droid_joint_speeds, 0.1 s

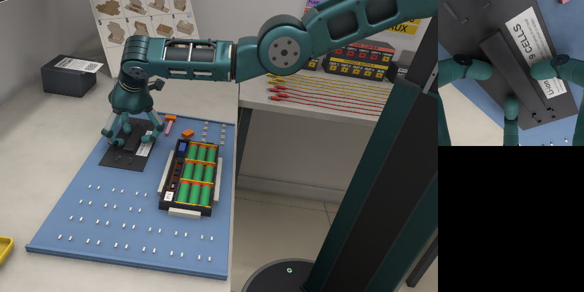R joints 45 48 35 -37 -64 -111, 439 -444 831, 0 0 -100, 23 97 0, 48, tips 0 -32 137, 28 16 136, -28 16 136. Torso joints 699. Base. Camera 769 194 1296, -59 -60 -54, -77 62 14

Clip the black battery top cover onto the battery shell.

[0.00, 0.00, 0.00, 0.00, 0.00, 0.00, 0.74, 0.000, 0.000, 0.000, 0.000, 0.000, 0.000, 0.000, 0.000, 0.000, 0.000, 0.000, 0.000, 0.00]
